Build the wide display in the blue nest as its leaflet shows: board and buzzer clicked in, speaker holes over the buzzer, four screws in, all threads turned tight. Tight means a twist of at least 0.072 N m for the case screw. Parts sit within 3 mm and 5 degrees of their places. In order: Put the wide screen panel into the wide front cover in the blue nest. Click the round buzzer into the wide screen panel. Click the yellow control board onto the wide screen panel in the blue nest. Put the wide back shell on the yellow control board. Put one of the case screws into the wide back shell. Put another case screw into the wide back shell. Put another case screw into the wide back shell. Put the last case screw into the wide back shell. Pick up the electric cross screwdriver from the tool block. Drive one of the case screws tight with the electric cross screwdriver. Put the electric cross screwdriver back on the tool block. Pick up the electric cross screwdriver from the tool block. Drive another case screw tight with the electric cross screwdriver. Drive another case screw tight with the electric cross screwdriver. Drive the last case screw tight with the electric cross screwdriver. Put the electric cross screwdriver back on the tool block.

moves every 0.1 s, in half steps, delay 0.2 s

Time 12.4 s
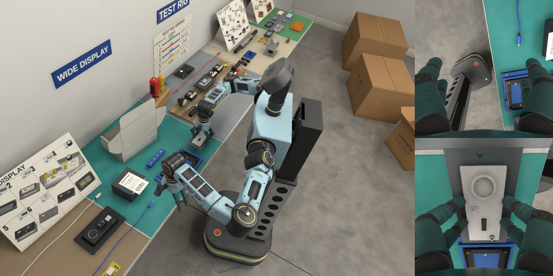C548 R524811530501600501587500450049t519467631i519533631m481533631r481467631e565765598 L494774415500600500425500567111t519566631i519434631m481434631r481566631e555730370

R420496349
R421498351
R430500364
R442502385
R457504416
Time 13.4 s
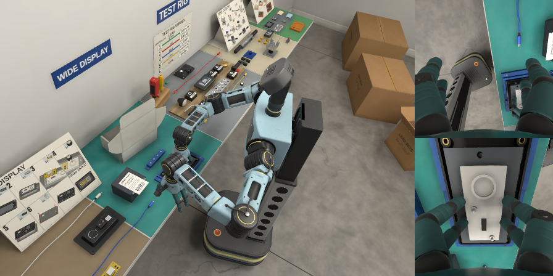C548 R500811485501600501587500451049t519467631i519533631m481533631r481467631e540762550 L494774415500600500425500567111t519566631i519434631m481434631r481566631e555730370

R502500501
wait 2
R503500503
R503504503
R504508501
R504512501
R504514501
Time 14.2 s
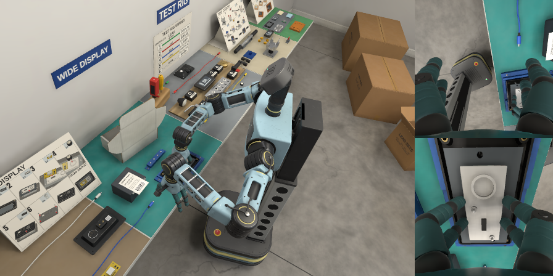C548 R499812485500600500587500451049t519467631i519533631m481533631r481467631e540763550 L494774415500600500425500567111t519566631i519434631m481434631r481566631e555730370

R504516501
R503516503
R503520503
R503522503
hold
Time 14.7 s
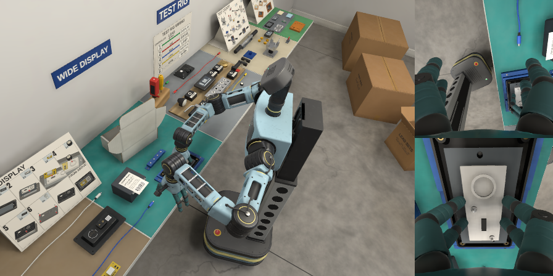C548 R500814485500600500587500451049t519467631i519532631m481532631r481467631e540763550 L494774415500600500425500567111t519566631i519434631m481434631r481566631e555730370

hold
R501520503
R501516503
R503510503
R503502503
R503494503
R504488501
